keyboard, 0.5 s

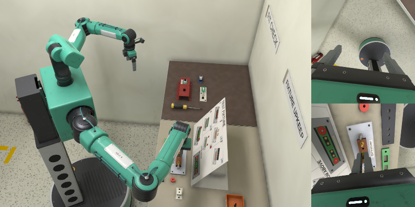R 106 1349 943, -1 100 0, -99 -1 12, 6. L -177 1209 1554, 0 100 0, 39 0 -92, 110. Base. Camera 1437, -1 71 70, 100 2 0

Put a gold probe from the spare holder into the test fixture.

R> f16 x6
